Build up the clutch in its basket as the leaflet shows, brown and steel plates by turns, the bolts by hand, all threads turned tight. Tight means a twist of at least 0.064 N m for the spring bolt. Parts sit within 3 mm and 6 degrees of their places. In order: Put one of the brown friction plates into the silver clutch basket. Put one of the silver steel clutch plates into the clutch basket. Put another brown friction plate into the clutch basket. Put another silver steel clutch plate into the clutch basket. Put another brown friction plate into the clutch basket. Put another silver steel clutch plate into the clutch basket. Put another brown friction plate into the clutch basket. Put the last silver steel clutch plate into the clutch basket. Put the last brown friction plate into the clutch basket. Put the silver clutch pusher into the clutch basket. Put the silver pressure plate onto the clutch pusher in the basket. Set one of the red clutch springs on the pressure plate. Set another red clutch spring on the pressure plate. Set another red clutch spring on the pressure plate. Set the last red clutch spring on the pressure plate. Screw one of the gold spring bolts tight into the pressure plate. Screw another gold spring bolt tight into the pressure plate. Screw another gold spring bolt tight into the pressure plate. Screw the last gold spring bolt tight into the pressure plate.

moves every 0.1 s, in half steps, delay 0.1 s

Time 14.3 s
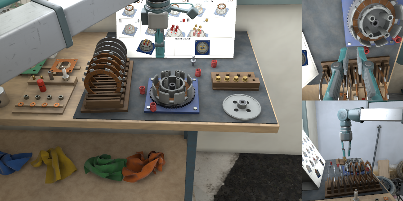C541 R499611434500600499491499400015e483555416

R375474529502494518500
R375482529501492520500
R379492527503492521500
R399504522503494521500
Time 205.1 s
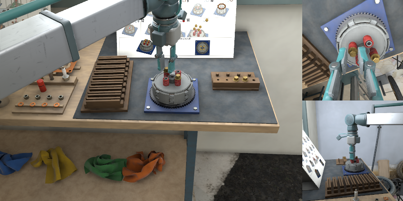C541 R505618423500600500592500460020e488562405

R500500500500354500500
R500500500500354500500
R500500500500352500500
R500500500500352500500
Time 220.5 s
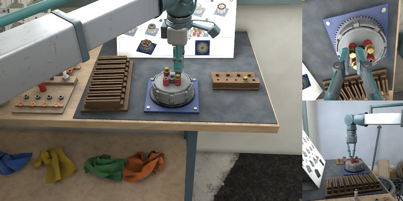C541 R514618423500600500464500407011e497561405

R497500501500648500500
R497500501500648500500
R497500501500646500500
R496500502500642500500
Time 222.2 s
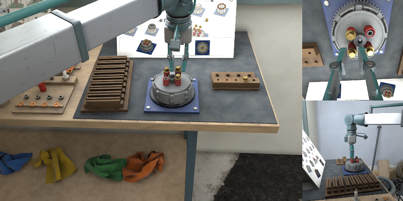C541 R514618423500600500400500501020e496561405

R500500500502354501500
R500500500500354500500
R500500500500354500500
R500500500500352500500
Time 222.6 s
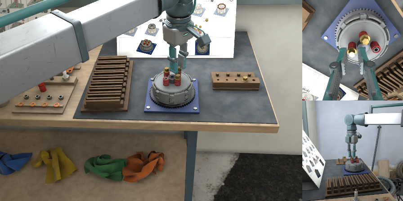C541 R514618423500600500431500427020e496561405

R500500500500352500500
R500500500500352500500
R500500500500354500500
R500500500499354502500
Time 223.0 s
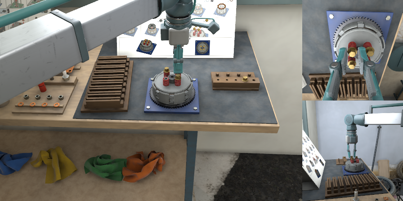C541 R514618423500600500508500400020e496561405

R500500500499354502500
R500500500500352500500
R500500500500352500500
R500500500500352500500
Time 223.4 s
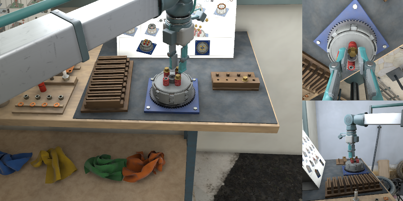C541 R514618423500600499579500439020e496561405

R502500501500354500500
R500500500500354500500
R500500500500354500500
R500500500500352500500
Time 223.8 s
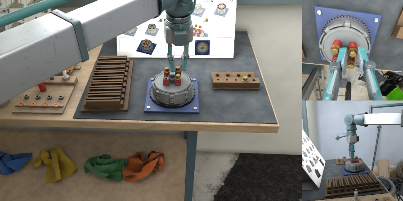C541 R514618423500600499598500518020e496561405

R499500502500352500500
R500500500500352500500
R500500500500356500500
R500500500500376500500
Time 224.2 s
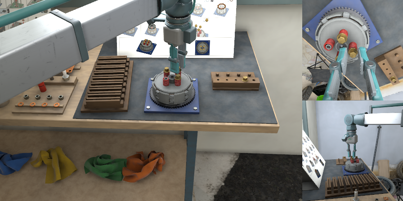C541 R514618423500600500552500585020e496561405

R500500500500400500500
R500500500500438500500
hold
hold
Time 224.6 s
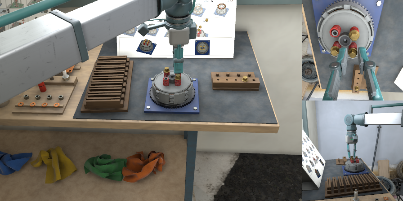C541 R514618423501600500493500600020e496561405

R500500500500498500480
hold
hold
hold
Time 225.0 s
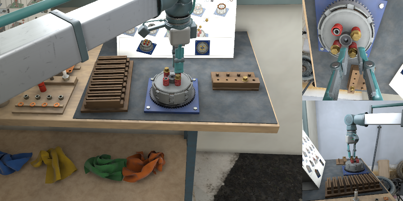C541 R514618423501600500488500599014e496561405

hold
hold
hold
hold
R500500500500546500500
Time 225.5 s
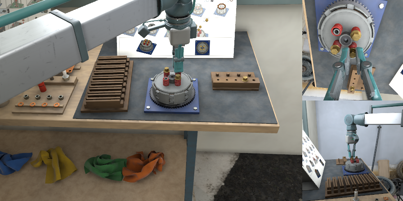C541 R514618423501600500488500599011e496561405

R500500500500592500500
R500500500500632500500
R500500500502644501500
R500500500502646501500
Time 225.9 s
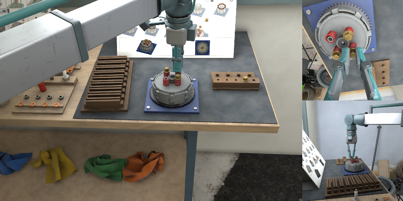C541 R514618423500600500537500593011e496561405

R500500500502646501500
R500500500500646500500
R500500500500648500500
R498500499500648500500
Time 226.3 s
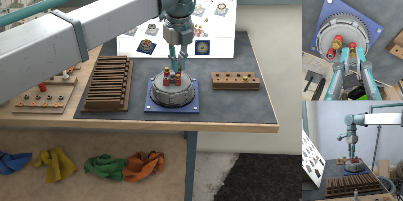C541 R514618423500600500594500535011e496561405

R498500499500648500500
R498500499500646500500
R498500499500646500500
R498500499501646498500
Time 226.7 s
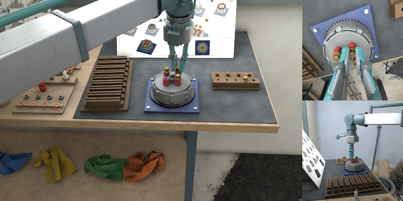C541 R514618423500600500589500454011e496561405

R498500499501648498500
R498500499501648498500
R498500499502648501500
R497500501502646501500
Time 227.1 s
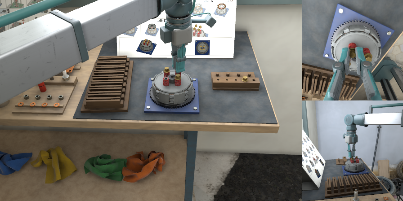C541 R514618423501600500525499403011e496561405

R497500501502646501500
R497500501500646500500
R497500501502648501500
R497500501503648499500
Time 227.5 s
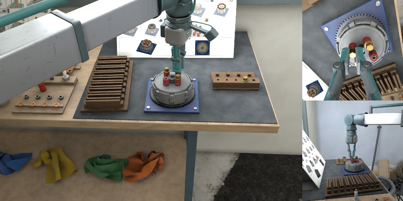C541 R514618423501600499445500416011e496561405

R497500501503648499500
R497500501501646498500
R499500502500644500500
R499500502500624500500
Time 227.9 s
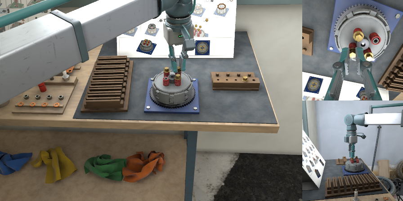C541 R514618423501600499401501485011e496561405

R499500502500600500510
R499500502500562500509
hold
hold
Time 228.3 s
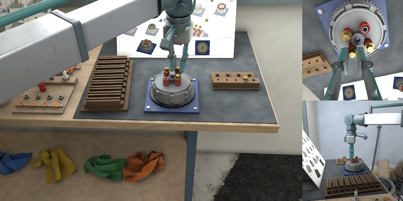C541 R514618423500600499407500538019e496561405

R500500500500494500500
R500500500500454500500
R500500500500410500500
R500500500500374500500
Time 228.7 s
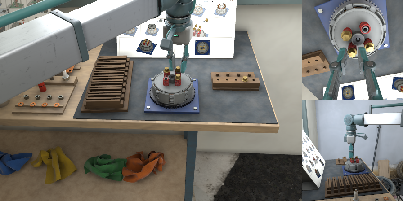C541 R514618423500600499404500528020e496561406

R500500500500358500500
R500500500500354500500
R500500500500352500500
R500500500500352500500
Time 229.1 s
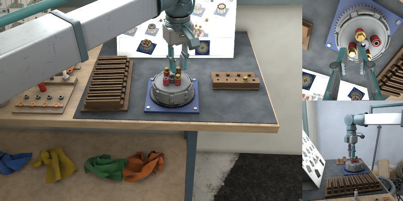C541 R514618423501600500412500452020e496561405

R500500500499354502500
R500500500499354502500
R500500500498354499500
R500500500500352500500
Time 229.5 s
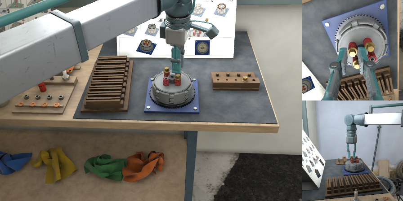C541 R514618423500600500477500403020e496561405

R500500500500352500500
R500500500499352502500
R500500500498354499500
R500500500498354499500
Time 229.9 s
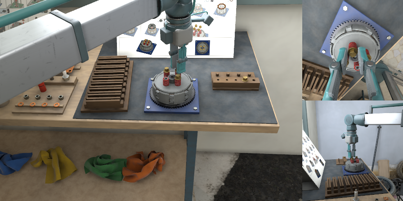C541 R514618423501600500557500418020e496561405

R500500500500354500500
R500500500499352502500
R500500500499352502500
R500500500500352500500
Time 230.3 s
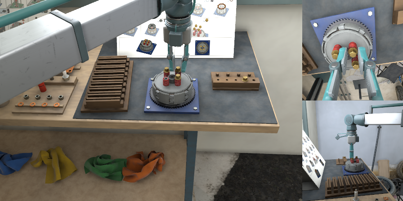C541 R514618423500600500599500487020e496561405

R500500500500354500500
R500500500500354500500
R500500500500354500500
R500500500500352500500
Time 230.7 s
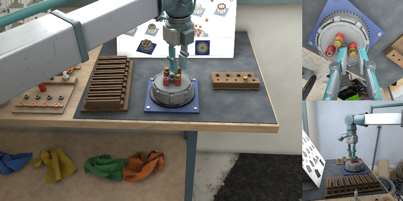C541 R514618423500600500576500565020e496561405

R500500500500356500500
R500500500498374499500
R500500500498400499500
R500500500500438500500
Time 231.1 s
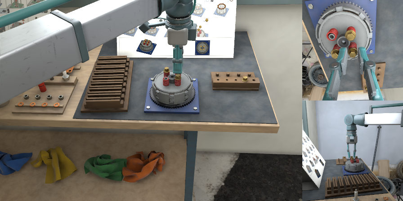C541 R514618423500600500508500600020e496561405

R500500500
R500500500500490500500
R500500500500498500480
hold
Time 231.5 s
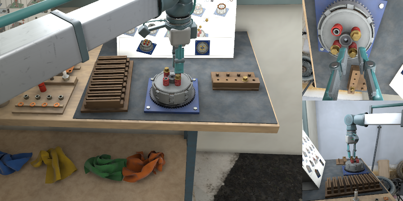C541 R514618423500600500488500599020e496561405

hold
hold
hold
hold
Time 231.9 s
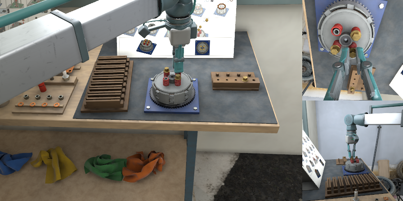C541 R514618423500600500488500599011e496561405

hold
hold
R500500500500546500500
R500500500500592500500
R500500500500632500500
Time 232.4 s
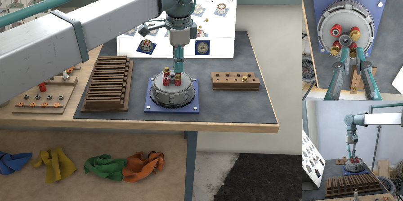C541 R514618423500600500500500600011e496561405

R500500500500644500500
R500500500500646500500
R500500500500646500500
R500500500500646500500
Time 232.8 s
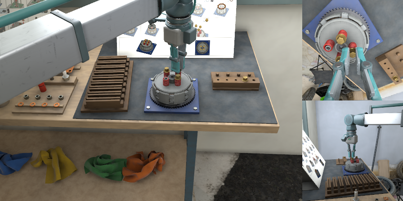C541 R514618423500600500572500570011e496561405

R500500500500648500500
R498500499500648500500
R498500499500648500500
R498500499500646500500
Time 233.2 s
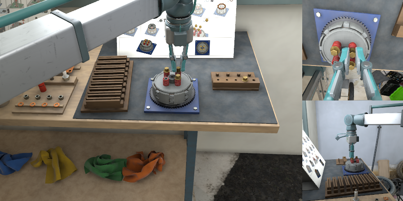C541 R514618423500600500600500494011e497561405

R498500499500646500500
R498500499500646500500
R498500499500648500500
R498500499500648500500
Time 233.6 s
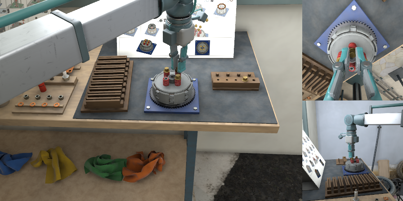C541 R514618423500600500563500422011e497561405

R497500501500648500500
R497500501500646500500
R497500501499646502500
R497500501500646500500
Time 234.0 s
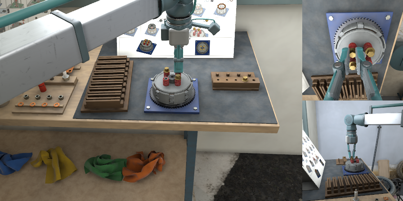C541 R514618423500600500484500401011e496562405

R497500501500648500500
R497500501500648500500
R497500501500648500500
R497500501500646500500
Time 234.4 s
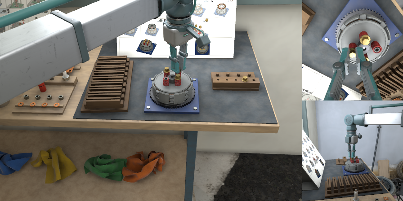C541 R514618423500600500416500446011e496562405

R499500502500642500500
R499500502500624500500
R499500502500600500510
R499500502500564500509
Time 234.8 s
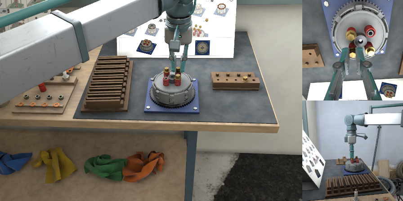C541 R514618423500600500402500520011e496562405

hold
hold
hold
hold
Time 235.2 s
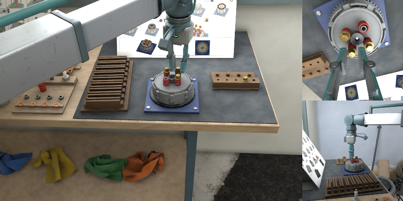C541 R514618423500600500408500540020e496562405

R500500500500492500500
R500500500500454500500
R500500500500408500500
R500500500500372500500
R500500500500358500500
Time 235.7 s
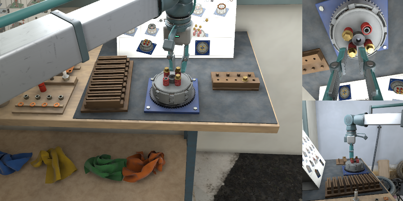C541 R514618423500600500402500520020e496562405

R500500500500354500500
R500500500500354500500
R500500500500354500500
R500500500499354502500
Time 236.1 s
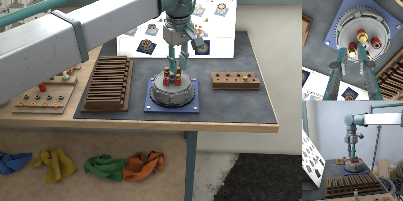C541 R514618423500600500418500443020e496562405

R500500500499352502500
R500500500499352502500
R500500500502352501500
R500500500502354501500
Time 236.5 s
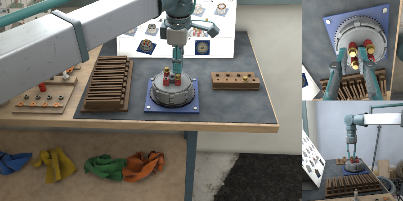C541 R514618423500600499488499401020e496562405

R500500500500354500500
R500500500500354500500
R500500500500352500500
R500500500500352500500
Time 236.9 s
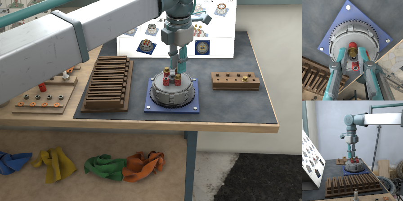C541 R514618423500600500565500424020e496562405

R500500500500352500500
R500500500500354500500
R500500500500354500500
R500500500500354500500
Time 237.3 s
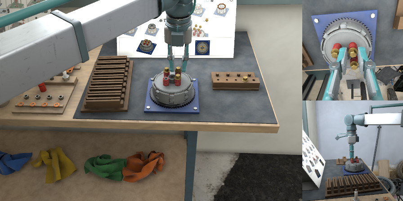C541 R514618423500600500600500498020e496562405

R500500500500352500500
R500500500500352500500
R500500500500352500500
R500500500500356500500
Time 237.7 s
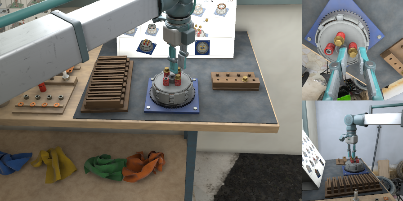C541 R514618423500600500569500573020e496562405

R500500500500376500500
R500500500500400500500
R500500500500438500500
hold
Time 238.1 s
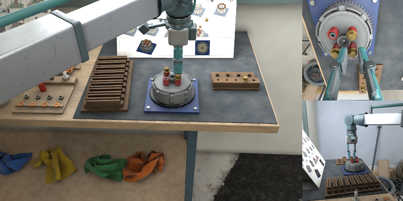C541 R514618423500600500502500600020e496562405

R500500500500490500500
R500500500500498500480
hold
hold
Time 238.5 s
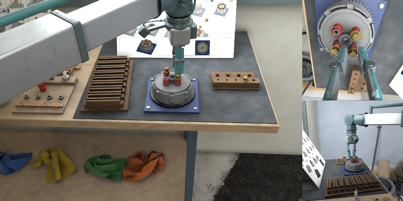C541 R514618423500600500488500599020e496562405

hold
hold
hold
hold
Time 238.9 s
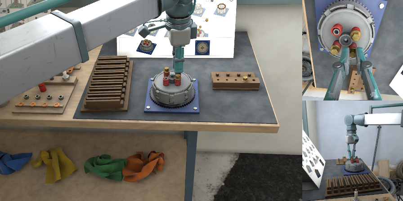C541 R514618423500600500488500599011e496562405

hold
R500500500500546500500
R500500500500592500500
R500500500500632500500
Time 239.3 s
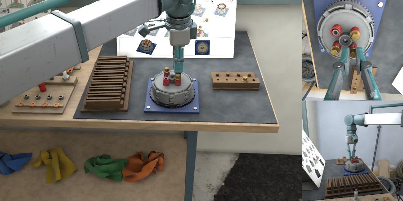C541 R514618423500600500500500600011e496562405

R500500500500644500500
R500500500500646500500
R500500500500646500500
R500500500500646500500
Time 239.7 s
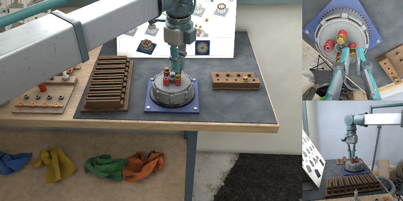C541 R514618423500600500572500570011e496562405

R500500500500648500500
R498500499500648500500
R498500499500648500500
R498500499500646500500
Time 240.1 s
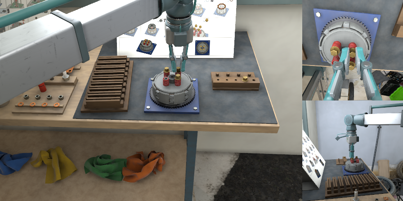C541 R514618423500600500600500494011e497562405

R498500499500646500500
R498500499500646500500
R498500499500648500500
R498500499500648500500
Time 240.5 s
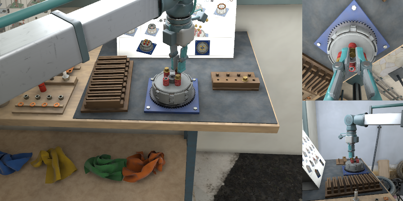C541 R514619423500600500563500422011e497562405

R497500501500648500500
R497500501500646500500
R497500501500646500500
R497500501500646500500
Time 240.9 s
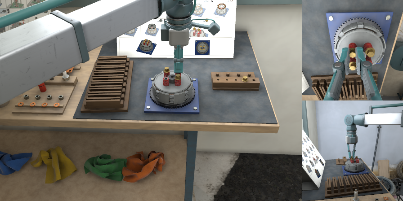C541 R514619423500600500484500401011e496562405

R497500501500648500500
R497500501500648500500
R497500501500648500500
R497500501500646500500
